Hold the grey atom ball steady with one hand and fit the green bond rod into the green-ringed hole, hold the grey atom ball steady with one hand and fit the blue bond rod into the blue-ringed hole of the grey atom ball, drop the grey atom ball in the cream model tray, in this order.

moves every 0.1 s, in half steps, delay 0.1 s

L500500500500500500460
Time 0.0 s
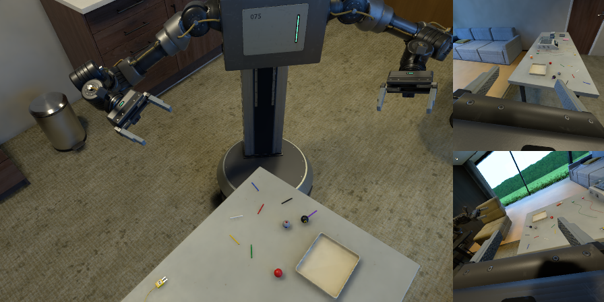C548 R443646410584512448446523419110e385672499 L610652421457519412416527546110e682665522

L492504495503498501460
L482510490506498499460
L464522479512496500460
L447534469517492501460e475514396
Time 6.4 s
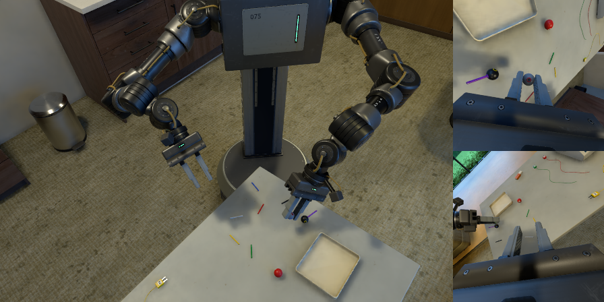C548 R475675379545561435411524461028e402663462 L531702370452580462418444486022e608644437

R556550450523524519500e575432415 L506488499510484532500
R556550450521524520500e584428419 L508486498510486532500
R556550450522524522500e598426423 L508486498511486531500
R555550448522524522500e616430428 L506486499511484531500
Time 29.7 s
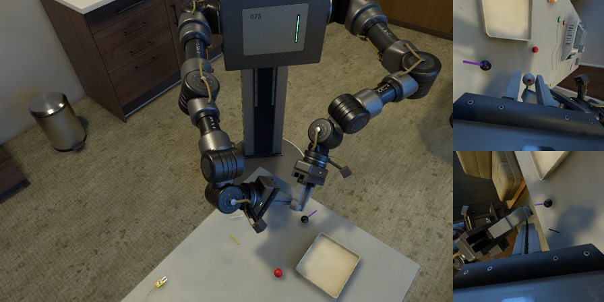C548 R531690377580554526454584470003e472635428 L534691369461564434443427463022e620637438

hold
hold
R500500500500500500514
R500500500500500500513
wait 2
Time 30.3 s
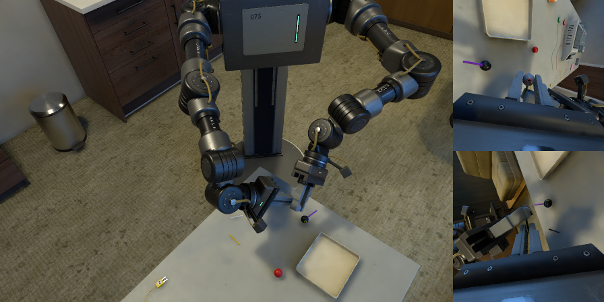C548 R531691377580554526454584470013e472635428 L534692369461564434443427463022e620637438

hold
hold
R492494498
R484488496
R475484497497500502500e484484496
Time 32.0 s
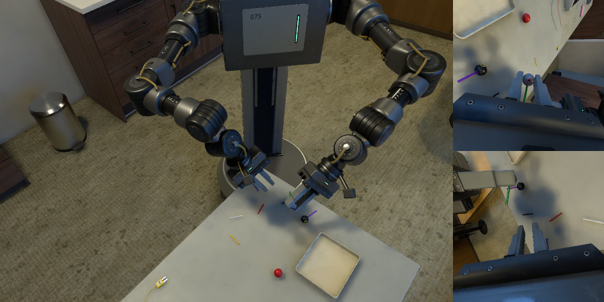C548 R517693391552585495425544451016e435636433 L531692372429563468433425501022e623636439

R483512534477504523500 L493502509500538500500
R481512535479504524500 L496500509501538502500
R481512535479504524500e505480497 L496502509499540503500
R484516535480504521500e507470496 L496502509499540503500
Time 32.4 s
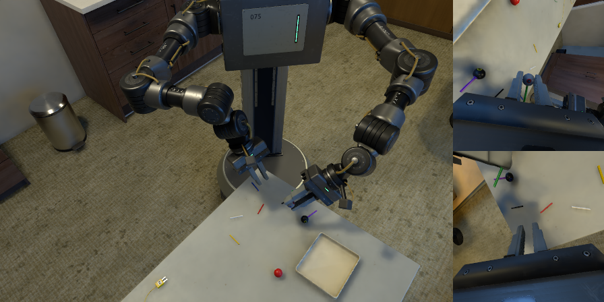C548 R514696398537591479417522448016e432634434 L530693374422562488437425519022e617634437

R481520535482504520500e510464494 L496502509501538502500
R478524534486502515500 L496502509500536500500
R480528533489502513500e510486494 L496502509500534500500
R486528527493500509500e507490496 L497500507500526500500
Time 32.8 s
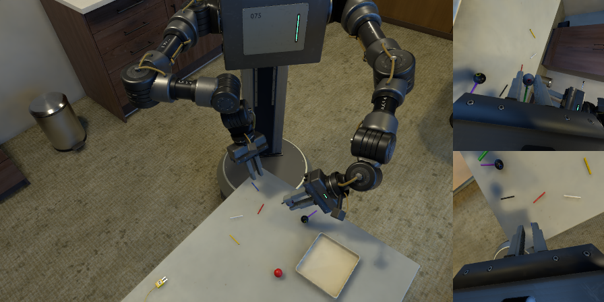C548 R510700406524591467414504448016e433629433 L529693376421561510445424535022e603632435

R491520517496500505500e505492497 L499500505500516500500
R495510510 L499500503500508500500
L501500502
hold
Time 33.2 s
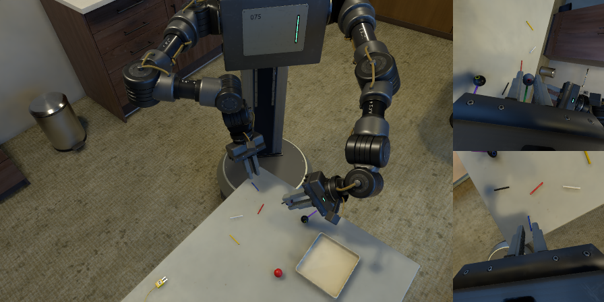C548 R508704409521591465414500449016e434627433 L529693376423561518449424541022e593634434

hold
hold
R500510500
R502522499
R501534497
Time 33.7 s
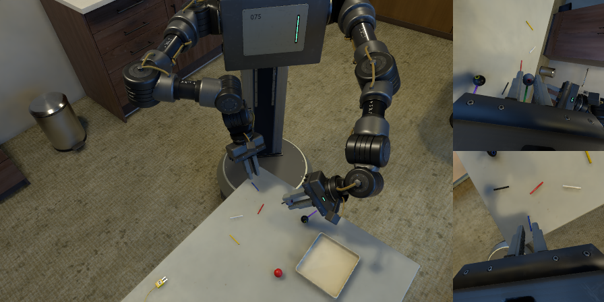C548 R508705409521591465414500449016e434628433 L529693376423561518449424541022e593634434

R501542497500498500500
R499540498 L500500500
R500534500
R500522500
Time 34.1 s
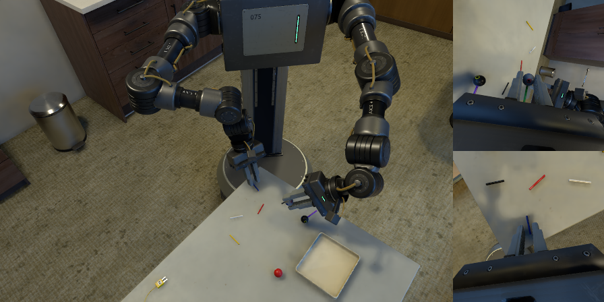C548 R508713408521591466415500448016e434634433 L529693376423561518449424541022e593634434

R501512502
hold
hold
R498502501500500500484
hold
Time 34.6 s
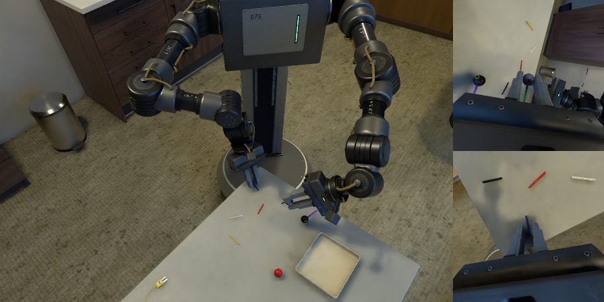C548 R508715408521591465415500448016e434636433 L529693376423561518449424541022e593634434

hold
hold
hold
hold
R501494502498496501500
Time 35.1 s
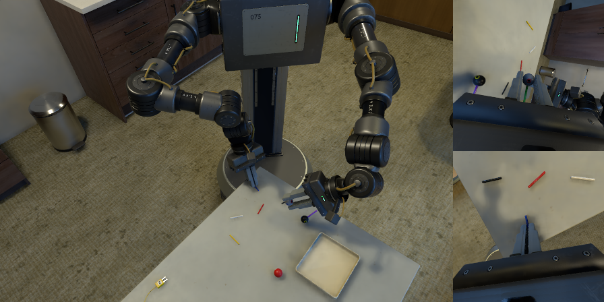C548 R508715408521591465415500448003e434636433 L529693376423561518449424541022e593634434

R503484501494490501500
R503464498488480500500
R502452496486474499500
R502452492484470500500
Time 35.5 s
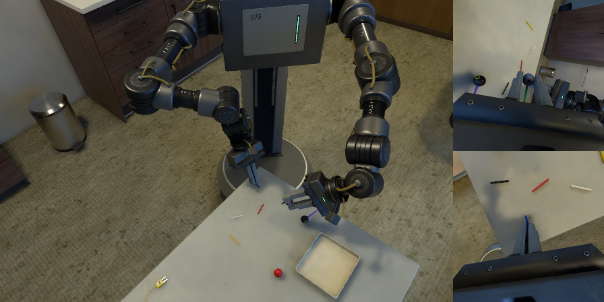C548 R508711408525589462420496440003e433634434 L529693376423561518449424541022e593634434

R505460485481468500500
R505470474479468501500
R505480469481468500500
R505484466481466500500
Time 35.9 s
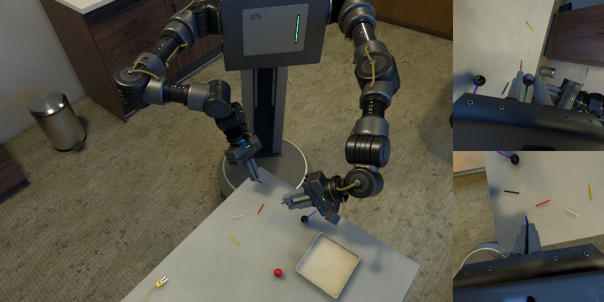C548 R509703404533584457436487424003e427632436 L529693376423561518449424541022e593634434

R505486466481466500500e470506516
R505486466479468501500
R505486466478468499500
R505488466480466498500
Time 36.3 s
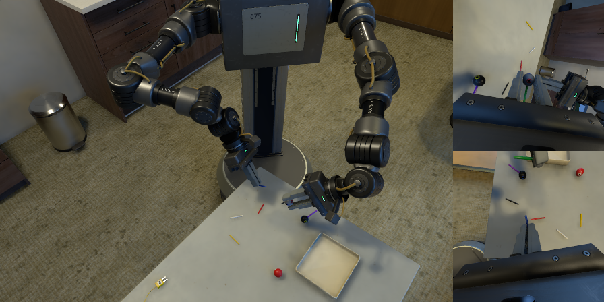C548 R510700397543578455456475414003e421633439 L529693376423561518449424541022e593633435

R504486465481466500500
R505488466481468500500
R507488468479468501500
R507488468479468501500
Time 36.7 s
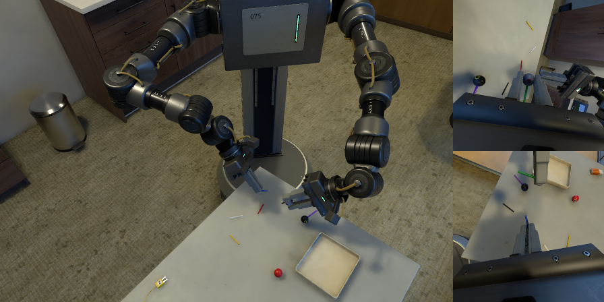C548 R511698390554572456477463410003e417635441 L529693376423561518449424541022e593633435

R505486469481468500500
R505486469481466500500
R505486469481466500500
R507488468479468501500
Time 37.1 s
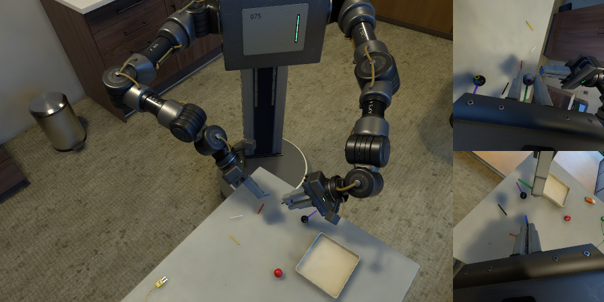C548 R512695383564567461499450413003e416636442 L529693376423561518449424541022e593633435

R507488468479468501500
R506488471481468500500
R505486469481468500500
R505486469481468500500
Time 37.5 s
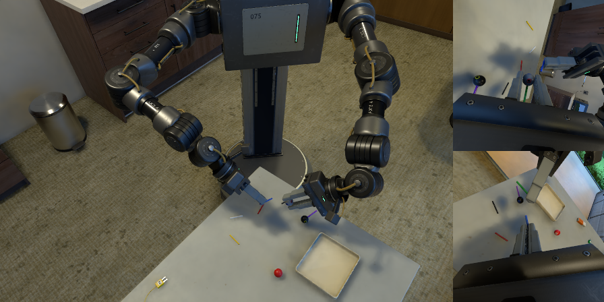C548 R513693377572562468518439423003e418635441 L529693376423561518449424541022e593633435

R505488469481468500500
R504490472481468500500
R506488471479468501500e535480481
R507490473480468502500e543472479
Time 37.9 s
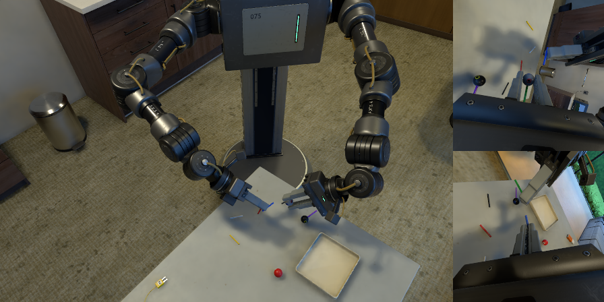C548 R514690370578558477535429439003e423634438 L529693376423561518449424541022e593633435

R511494475482470501500e549470477
R520502483484474500500e550476479
R528510492487478501500e548490483
R534514503491486501500e537502487
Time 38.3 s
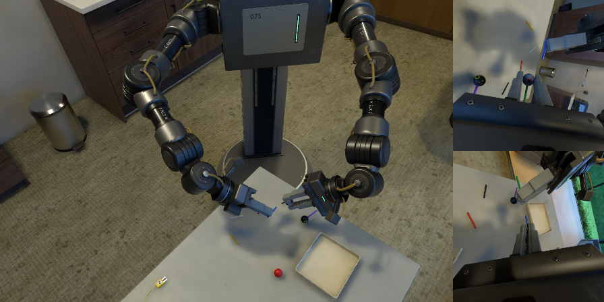C548 R517690366582556487547423457003e433628433 L529693376423561518449424541022e593633434

R533514508495490499500e527506491
R522510510497496499500e515500493
R511504510
R506498506
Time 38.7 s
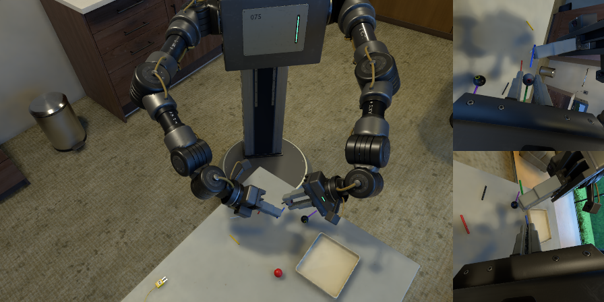C548 R523692367582556490549421463003e439629431 L529693376423561518449424541022e593634435

hold
R501500502500498500500
hold
hold
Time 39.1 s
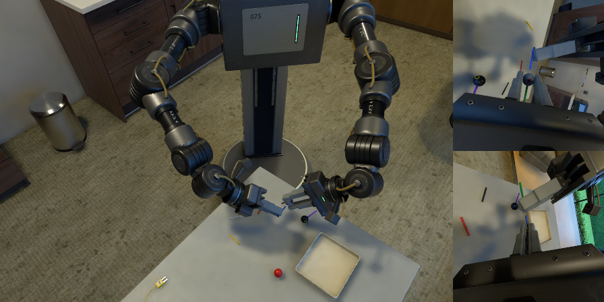C548 R523692368582556490549421463003e439628431 L529693376423561518449424541022e593634435

R501498502
R504498502502500499500
R505500504
R506500506
R505498509
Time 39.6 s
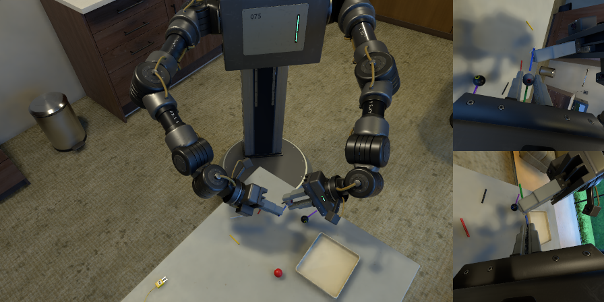C548 R524692368583556491549421462003e439628431 L529693376423561518449424541022e593634434

R505498509
R505500509
R508500509
R509500511
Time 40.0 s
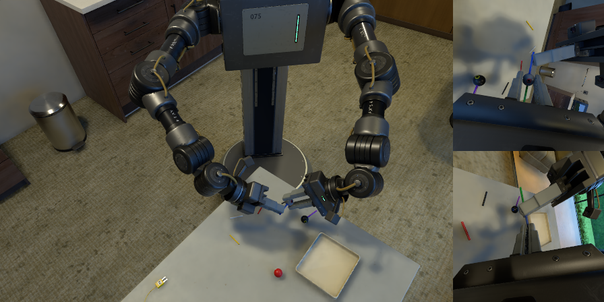C548 R525692369582556490549421462003e438628431 L529693376423561518449424541022e593634435

R511500514 L499500498498500501500
R511500514
R511500514
hold
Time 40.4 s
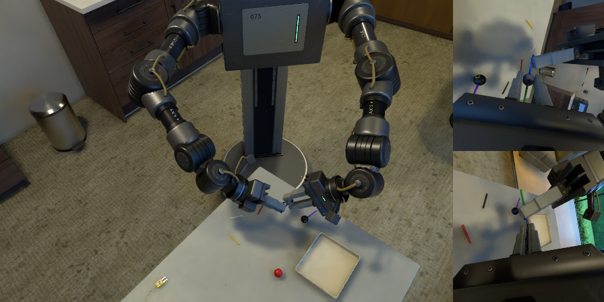C548 R526692371582556490549421462003e438627432 L529694377423561519450424541022e593634434

hold
hold
R503500505
R501500502
R499500498
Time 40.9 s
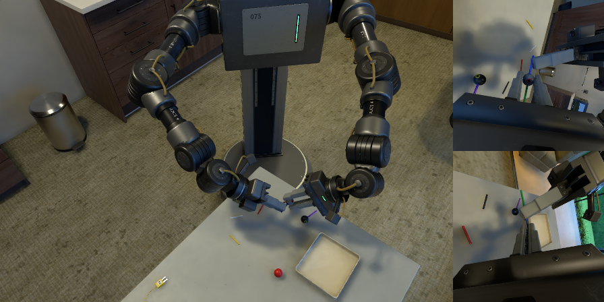C548 R526692371582556489549421462003e438627432 L529693377423561519450424541022e593634435

R497500495
hold
hold
hold
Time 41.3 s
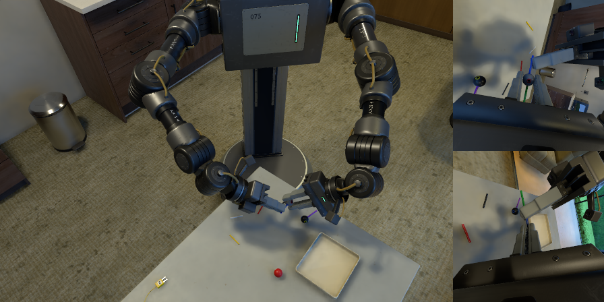C548 R526692370583556491549421462003e438628431 L529694376423561518450424541022e593634435

R499500498500500500515
hold
hold
hold
hold
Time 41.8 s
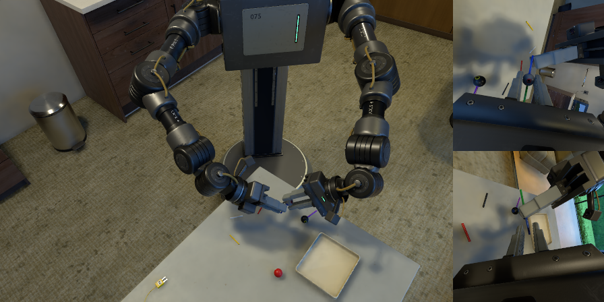C548 R525692370583556491549421462018e439628431 L529694376423561518450424541022e593634435

hold
R492494502
R483488503
R467478503 L501500497499500498500
R455470503 L505502492497498495500
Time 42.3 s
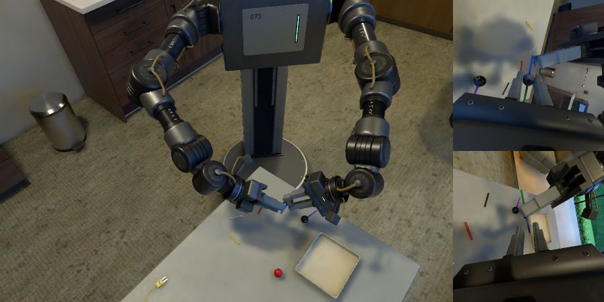C548 R523690370583556491549421462018e437627432 L529694376423561518450424541022e593634435

R449464505 L512504481490492487500
R448464506 L520508472484488481500
R450466507 L528510462479486477500
R454468504 L531512458477484474500
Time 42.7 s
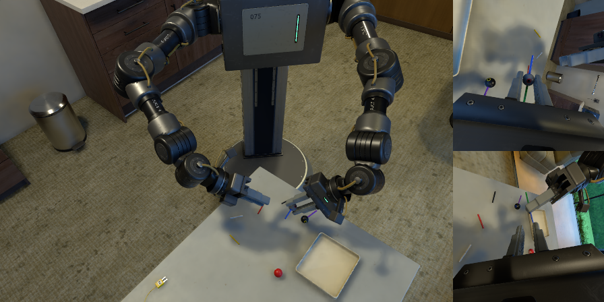C548 R513683371583556491549421462018e429622435 L532695372428569508440433544022e594631434

R464476503 L532512455476484472500
R476484503 L532510455476484472500
R489492502 L532510455478484471500
R496496500 L533510454479482473500
